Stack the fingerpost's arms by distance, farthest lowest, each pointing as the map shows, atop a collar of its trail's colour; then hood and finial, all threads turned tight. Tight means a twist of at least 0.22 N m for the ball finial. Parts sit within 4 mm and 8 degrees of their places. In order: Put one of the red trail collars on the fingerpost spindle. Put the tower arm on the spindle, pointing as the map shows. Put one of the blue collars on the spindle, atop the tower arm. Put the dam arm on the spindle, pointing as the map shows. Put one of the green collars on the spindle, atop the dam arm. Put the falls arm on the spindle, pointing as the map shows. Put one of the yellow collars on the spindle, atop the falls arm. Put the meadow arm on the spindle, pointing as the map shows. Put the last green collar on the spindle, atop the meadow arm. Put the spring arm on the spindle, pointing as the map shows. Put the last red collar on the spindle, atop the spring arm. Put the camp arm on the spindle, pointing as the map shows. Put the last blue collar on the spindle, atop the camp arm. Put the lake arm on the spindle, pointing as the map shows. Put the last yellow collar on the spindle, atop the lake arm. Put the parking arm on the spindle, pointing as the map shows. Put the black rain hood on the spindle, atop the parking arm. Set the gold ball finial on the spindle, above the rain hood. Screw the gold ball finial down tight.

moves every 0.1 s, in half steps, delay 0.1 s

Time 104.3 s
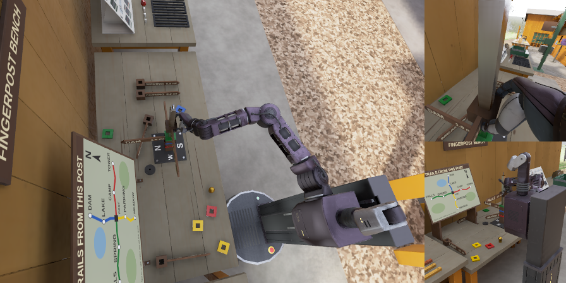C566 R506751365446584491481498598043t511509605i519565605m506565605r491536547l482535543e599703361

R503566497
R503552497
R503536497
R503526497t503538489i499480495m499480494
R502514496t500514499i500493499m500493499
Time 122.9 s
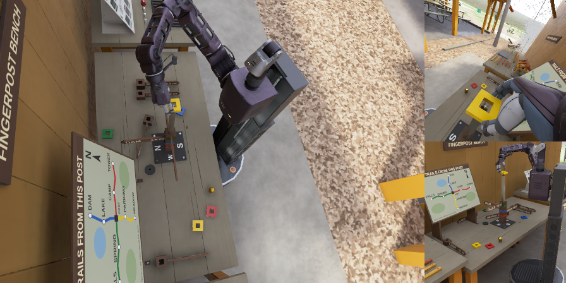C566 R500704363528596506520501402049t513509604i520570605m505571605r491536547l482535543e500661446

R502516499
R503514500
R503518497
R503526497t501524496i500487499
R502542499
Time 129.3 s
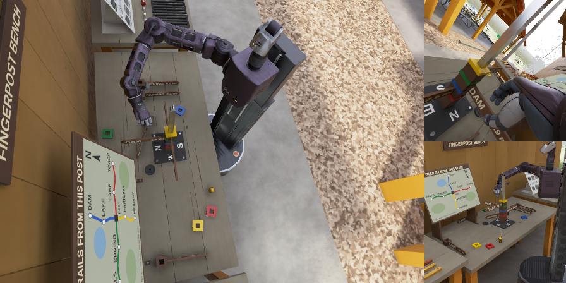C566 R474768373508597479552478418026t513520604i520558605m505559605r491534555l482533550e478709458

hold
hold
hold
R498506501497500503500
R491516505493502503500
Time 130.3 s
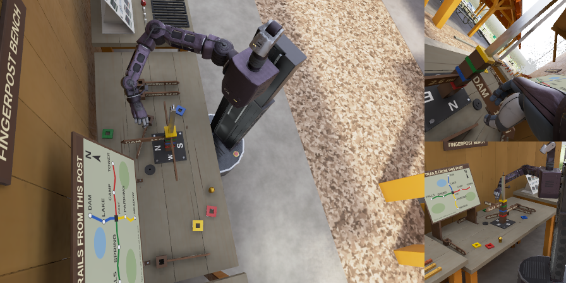C566 R468778377502594467550471419026t513520604i520558605m505559605r491534555l482533550e480717463

R501586556484518518500
R515582557490516516500
R523576556493514513500
R526564548495508509500
R527552540497506505500
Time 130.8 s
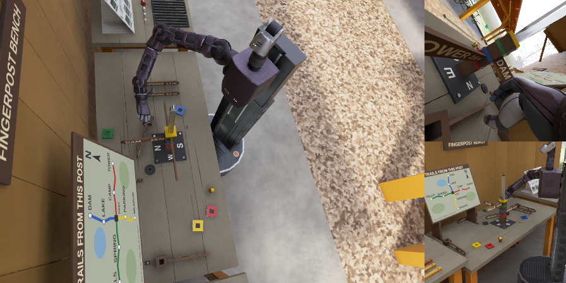C566 R468800390484588456543466416026t513520604i520558605m505559605r491534555l482533550e487730475

R524536530
R519524520500500503500
R514516511
R511510507
hold
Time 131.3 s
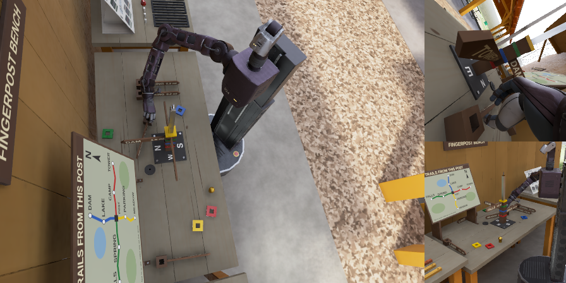C566 R473809398480587455542466416026t513520604i520558605m505559605r491534555l482533550e492735480

hold
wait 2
R502506499
R500514500500502500500
R500522500
R500526500
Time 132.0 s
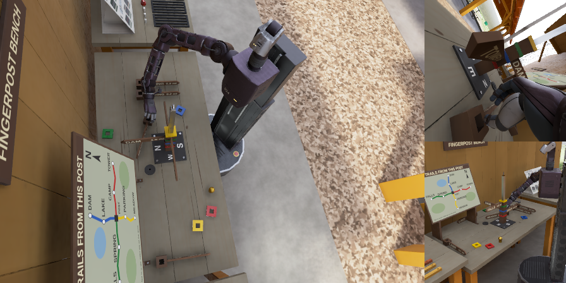C566 R473811398480587455542466416026t513520604i520558605m505559605r491534555l482533550e492736480

R502522499
R502514499
R497506503
R493502508
R486502514t501497501
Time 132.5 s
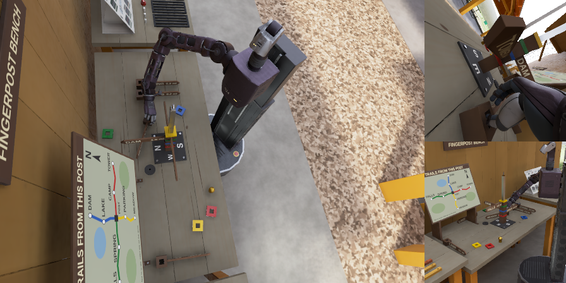C566 R473816398480587455541466416024t512522604i520558605m505559605r491534555l482533550e493739479

R477500519
R469500525t501496501
R461500532
R455500537
R452500539t500495500
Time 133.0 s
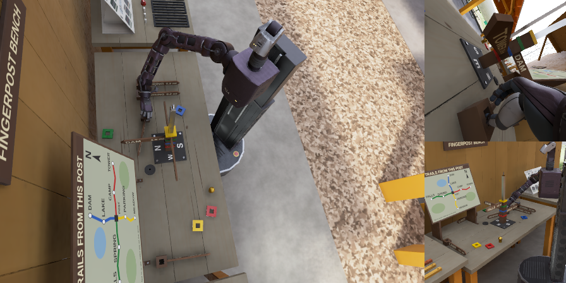C566 R466816404480587455541466415024t513522605i520558605m505559605r491534555l482533550e493738479

R452500539t499496500
R452500539t499496500
R453500538
R455500537
R461500532500500500500
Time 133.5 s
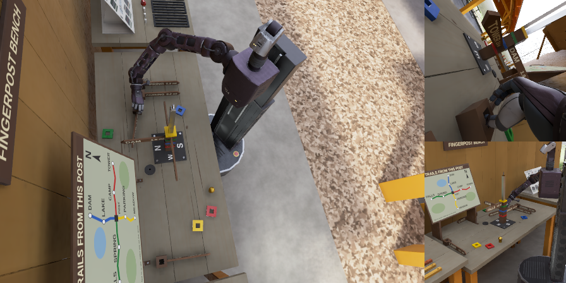C566 R454816414480587455541466416026t513520604i520558605m505559605r491534555l482533550e492739476

R470500524t499497500
R480500516
R488500510
R495494504
R500486500t498498501
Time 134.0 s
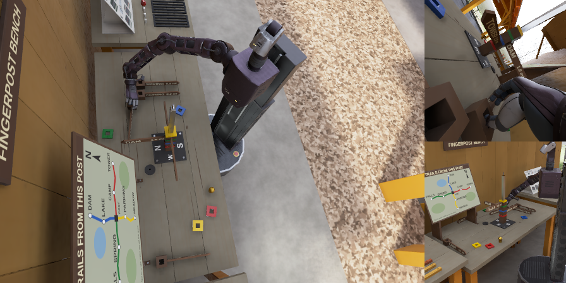C566 R446816420480587455541466416027t513519604i520558605m505559605r491534555l482533550e491742472

R503476497
R503472497
R503476497t500501500
R502484499t501502499
hold
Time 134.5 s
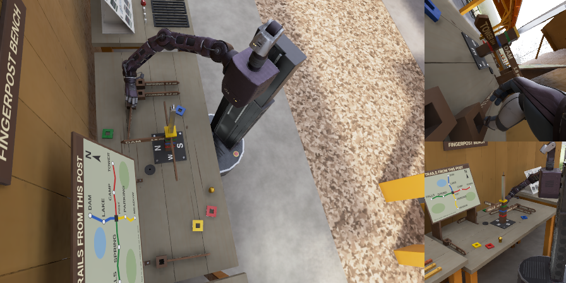C566 R446811420480587455541466416029t511517605i520558605m505559605r491534555l482533550e491738476

R502496499
hold
Rt500501500
hold
R502500499500502500500t500488500i500513500m500513500
R502498499502504499500t500482500i500519500m500519500
R502496499503512495500
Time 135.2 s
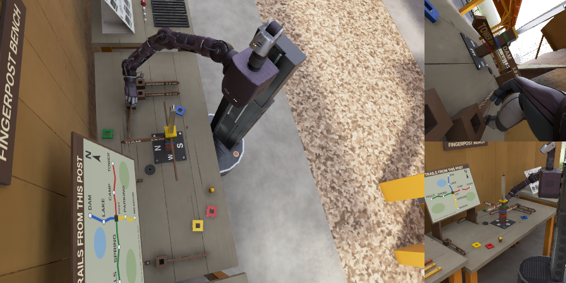C566 R446810420480587455541466415030t512518604i520561605m505561605r491534555l482533550e491737476

R502496499505520491500
R502496499506526488500
R500496500507530487500
R500496500506534485500
R500494500505536483500
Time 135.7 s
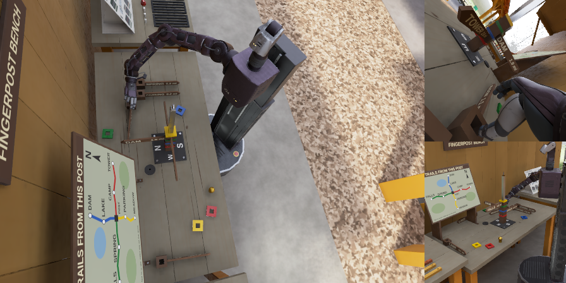C566 R446809420480591463522467408063t512502604i520577605m505577605r491534555l482533550e492734480

R500494500505538483500
R499494498502536483500
R500496497500536482500
R500496497500536482500
R500496497499536483500
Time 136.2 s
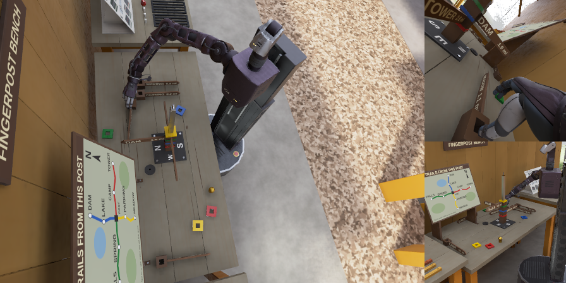C566 R446809421484594471486469406063t512502604i520577605m505577605r491534555l482533550e493730485

R502496499496536483500
R503496497496536483500
R503498497495536481500
R503498497495536481500
R502498499493534482500
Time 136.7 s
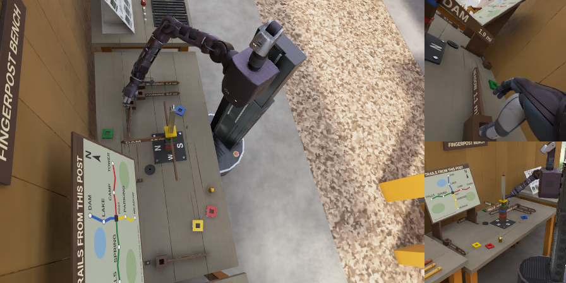C566 R446808420490596473455472415063t512502604i520577605m505577605r491534555l482533550e494729487

R501496502492534481500
R500498503492534481500
R499498506492534481500
R499500506489534480500
R498498507489532480500
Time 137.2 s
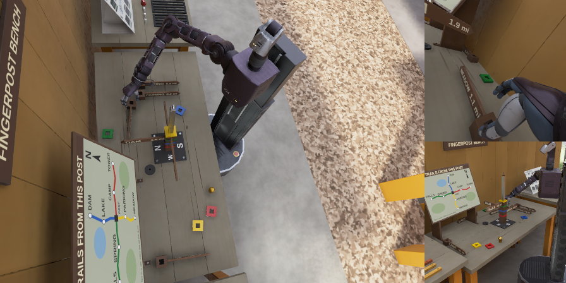C566 R446808421499595468425478438063t512502604i520577605m505577605r491534555l482533550e497730490

R498498510489532480500
R498498510488532482500
R499500511485534481500
R497502513485532481500
R497502513485532481500
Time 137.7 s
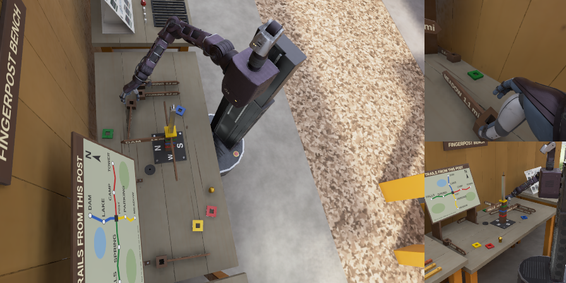C566 R445807423505590457407488465063t512502604i520577605m505577605r491534555l482533550e501734493

R496502511486530486500
R499502508487526487500
R501504507490520490500
R499504506492516493500
R500504503495510497500
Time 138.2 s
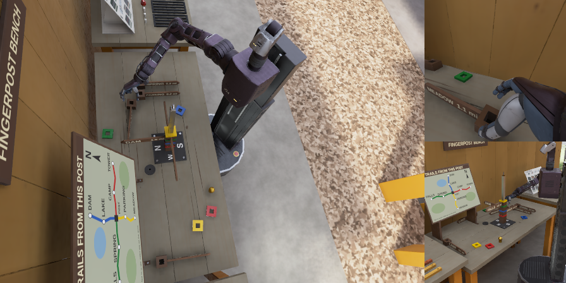C566 R445808426505584445401498489063t512502604i520577605m505577605r491534555l482533550e505737494

R500504500496506498500
hold
hold
hold
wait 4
R502512499
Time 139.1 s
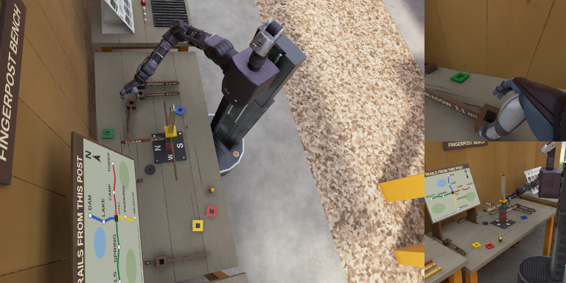C566 R444809426503582443400500495063t512502604i520577605m505577605r491534555l482533550e506739495

R502524499500502500500
R502534499
R503538500t500507500i500495500m500495500
R502536499
R502530499i500495500m500495500
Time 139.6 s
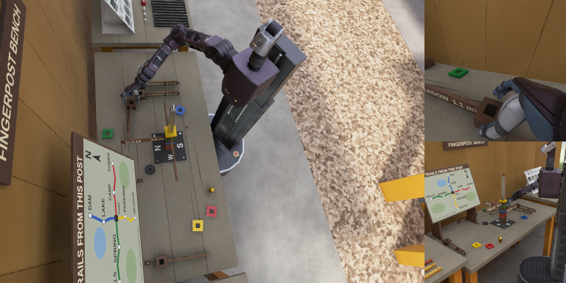C566 R444816426503582443400500495058t512504604i520575605m505575605r491534555l482533550e507744492

R502520499t500505500i500495500m500495500
R502512499t500505500i500495500m500495500
Rt500500501i500495500m500495500
Ri500498500m500495500
Rt501518498i499492500m500493499r500500499l501500499
Rt503538489i499484497m500486496r500500498l501500498
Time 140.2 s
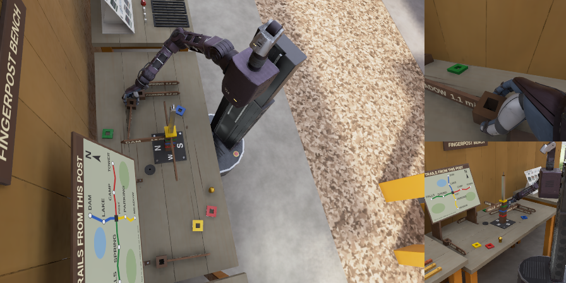C566 R444820426503582443400500495048t512508605i520569605m505569605r491534555l482533550e508748490

Rt505550479i498477495m499479493
Rt505547480r500500498l501500498
Rt506547479i498473493m499475491r500500498l501500498
Rr500500498
Rr500500498l500500498
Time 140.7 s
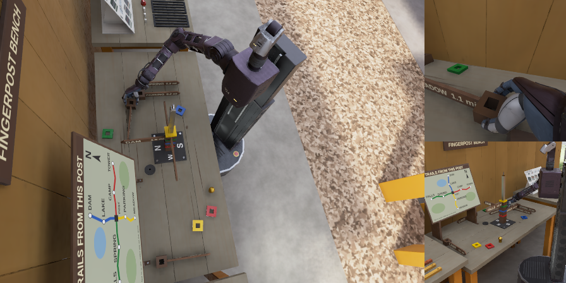C566 R444820426503582443400500495043t512512605i520568605m505568605r491534552l483533547e508748490

R502494499
R502482499r500500498l500500498
R502468499
R502458499
R500448497503496500500r500501498l500501499
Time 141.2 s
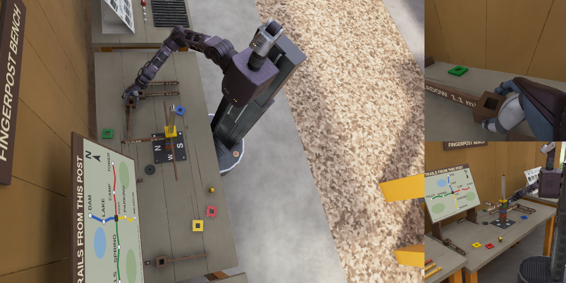C566 R444816426503582443400500496043t513512605i520568605m505568605r492534550l482533545e508746492

R501440494508490501500
R500426490514484501500
R500410484518478503500
R500398482523474502500
R500396482524472504500m499475492r500501499l500501499
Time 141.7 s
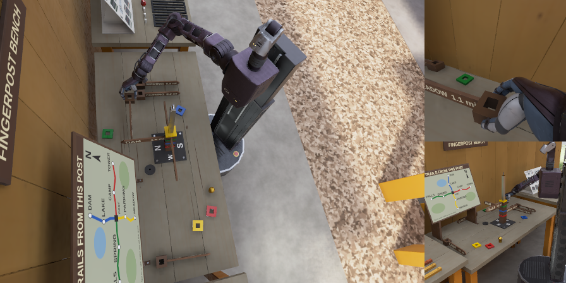C566 R444798424508588453401500483043t513512605i520568605m505568605r492535548l482534544e501730495

R502396483525470505500
R505396483525468508500
R505396481523468510500
R504396479523468510500
R507396477520468509500
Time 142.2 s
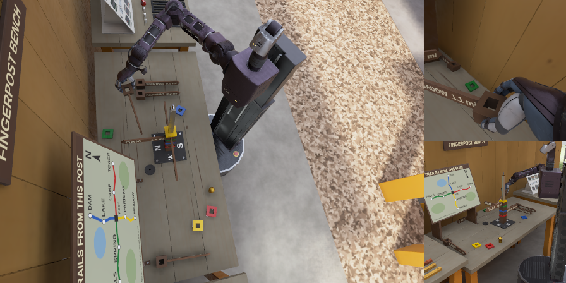C566 R445772421511596476409500458043t513512605i520568605m505568605r492536547l482535543e498714495

R511394476517466512500
R517394473513464513500
R524394470510464512500
R532398466503462510500
R538402464498462507500
